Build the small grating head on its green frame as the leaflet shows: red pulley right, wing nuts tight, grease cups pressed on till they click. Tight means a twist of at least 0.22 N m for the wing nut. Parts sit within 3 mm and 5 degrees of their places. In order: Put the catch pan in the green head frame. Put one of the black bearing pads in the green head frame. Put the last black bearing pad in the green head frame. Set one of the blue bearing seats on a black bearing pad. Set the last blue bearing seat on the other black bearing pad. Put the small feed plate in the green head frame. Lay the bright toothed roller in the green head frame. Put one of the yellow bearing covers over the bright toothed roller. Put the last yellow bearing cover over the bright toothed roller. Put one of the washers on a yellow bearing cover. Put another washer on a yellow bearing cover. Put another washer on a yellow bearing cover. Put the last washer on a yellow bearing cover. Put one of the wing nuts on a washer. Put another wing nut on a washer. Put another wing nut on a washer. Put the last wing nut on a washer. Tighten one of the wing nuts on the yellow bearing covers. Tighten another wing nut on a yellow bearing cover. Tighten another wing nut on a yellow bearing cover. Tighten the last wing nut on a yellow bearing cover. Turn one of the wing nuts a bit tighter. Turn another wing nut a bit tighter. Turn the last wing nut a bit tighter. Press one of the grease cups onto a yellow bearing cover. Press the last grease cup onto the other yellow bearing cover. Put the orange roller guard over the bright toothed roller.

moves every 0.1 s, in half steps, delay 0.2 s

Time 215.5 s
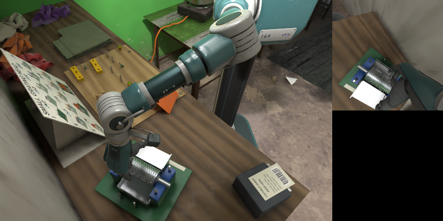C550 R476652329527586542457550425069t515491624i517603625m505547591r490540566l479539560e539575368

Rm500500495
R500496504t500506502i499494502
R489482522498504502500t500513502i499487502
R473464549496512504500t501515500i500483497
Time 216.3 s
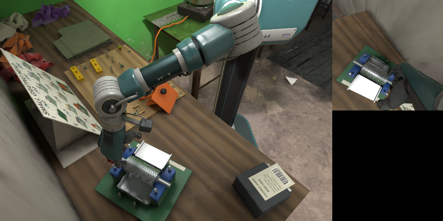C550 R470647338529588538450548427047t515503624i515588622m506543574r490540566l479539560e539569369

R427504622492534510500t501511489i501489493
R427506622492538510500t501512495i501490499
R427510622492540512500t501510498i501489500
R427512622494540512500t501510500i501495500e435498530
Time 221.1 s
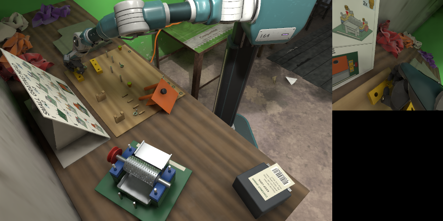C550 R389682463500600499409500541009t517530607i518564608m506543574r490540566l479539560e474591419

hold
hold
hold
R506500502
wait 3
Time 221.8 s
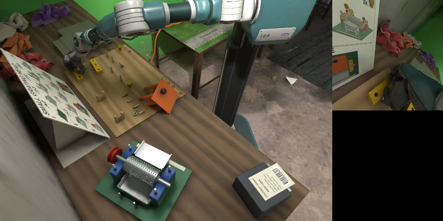C550 R389683463500600499409500541009t517530607i518564608m506543574r490540566l479539560e473591420

Rt500505500i500495500
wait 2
Ri500502500
hold
R504500502t500501500
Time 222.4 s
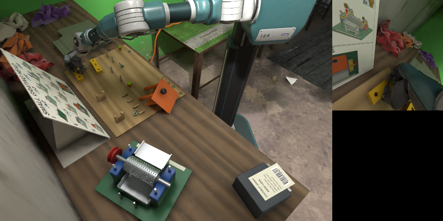C550 R389683463500600499409500541002t517535607i518560607m506543574r490540566l479539560e473591420

R504502502t500502500
hold
R504500502t500500499i500498500
Rt501507495i501491496m500500498r500500498l500501498
Rt502513491i503486492m500500497r500500497l501500497
Rt502516491i503486492m500500497l501501497
Ri502487493m500500497r500500497l501501497
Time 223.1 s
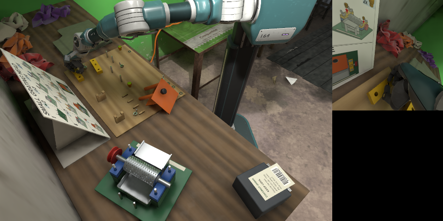C550 R389683463500600499409500541000t517536606i518560606m506543573r490540566l479539559e473591420

R504500500m500500497r500500497
Rt502514492i502486493m500500497l500500498
Rt501515491i500485491m500500497r500500497l500500498
Rt502515491m500500497l500500498
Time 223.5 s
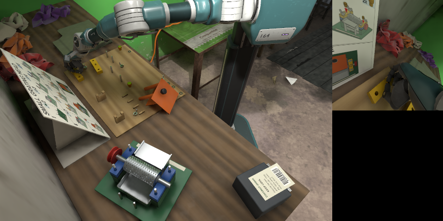C550 R389683463500600499409500542000t519539605i521558606m506543569r490540562l479540555e473591420

hold
Rm500500497r500501498l500501498
R504504500
hold
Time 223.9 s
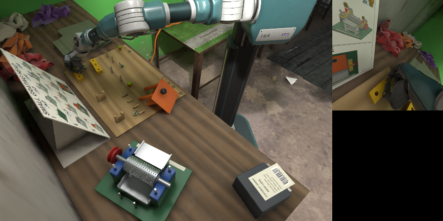C550 R389683463500600499409500542000t519540605i520558607m506543565r490540559l479540553e473591420

R504500500m500501499r499501498l500501499
R504490500
R504478500500498500500
R506466500m500501499r500502499
R510450494500492502500t502516490i502483489
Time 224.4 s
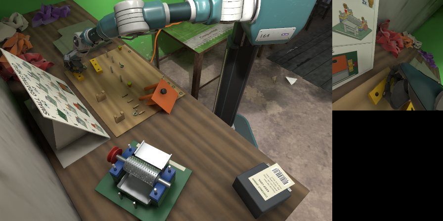C550 R389682463500600499409500541000t518540605i520558607m506544563r490542556l478542551e474591420

R516422482500482502500
R527406461500472500500
R542410433500464500500
R554428411500460500500
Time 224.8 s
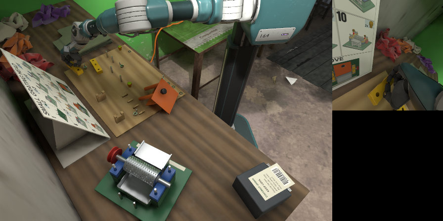C550 R391669460499600500405499533000t517540605i519558608m506545562r490543556l478542551e476586414

R559444398500458500500
R563458394500454500500
R565468392500450500500
R567474390500448500500
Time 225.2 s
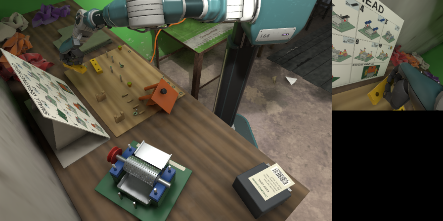C550 R402654441499600500400499503000t517540606i518558608m506545562r490543556l478542551e487574401

R567478388498448500500e551478459
R567482388498446500500e551482463
R567486388500446500500e547480471
R567486388498446500500e545480475
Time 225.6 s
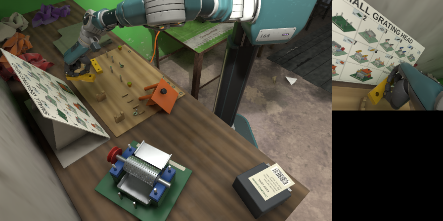C550 R416649417498600499406497466000t517540606i518558608m506545562r490543556l478542551e499566390

R567488388498444498500
R567490390500446498500
R567490388498448500500
R569492388498448500500
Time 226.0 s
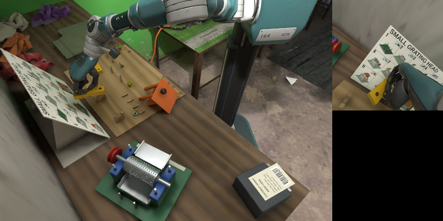C550 R430646393498600498427497431000t517540606i518558608m506545562r490543556l478542551e511561384

R567492390498450500500
R565494390498452498500
R565496390498456498500
R565502390500458500500
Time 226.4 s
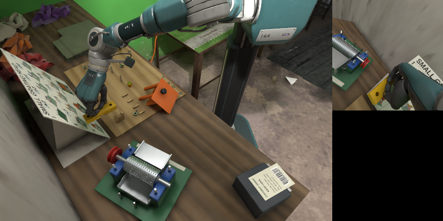C550 R444644368498600497458496409000t517540606i518558608m506545562r490543556l478542551e522559379

R567510390498462500500
R558522409498470500500
R539536441498480500500
R519536472498488500500
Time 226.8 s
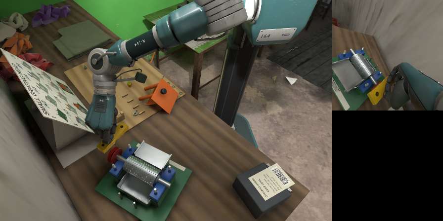C550 R458646344499600496487496401000t517540606i518558608m506545562r490543556l478542551e530561375

R508520494
hold
Rt503516491i504483488
R502496502
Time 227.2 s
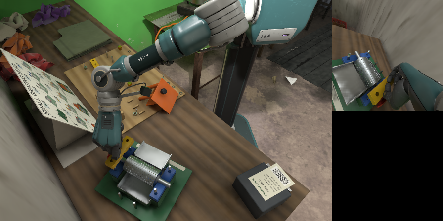C550 R462652338500600496494496400000t517540606i518558608m506545562r490543556l478542551e531566372

hold
hold
R498496502
hold
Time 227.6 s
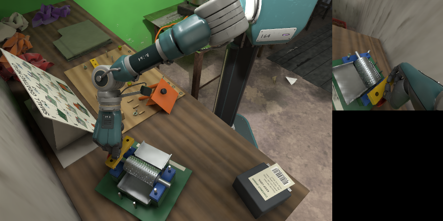C550 R462652338500600495494495400000t517540606i518558608m506545562r490543556l478542551e531566372

hold
R502498504
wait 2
R504502504502502500500
R504506504504504498500
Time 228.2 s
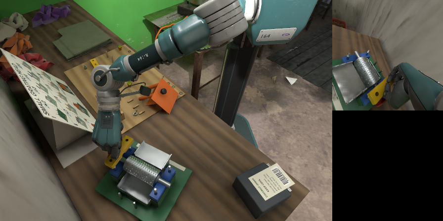C550 R461652338500600495494495400000t517540606i518558608m506545562r490543556l478542551e530566373

R504508504
R504506502500502500500
R502506502
R502504502
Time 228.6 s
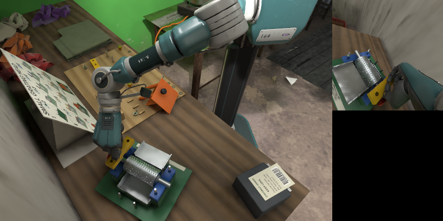C550 R462654339501600497492497400000t517540606i518558608m506545562r490543556l478542551e531566372

R502504504
R502502504
R502504502
R502506502
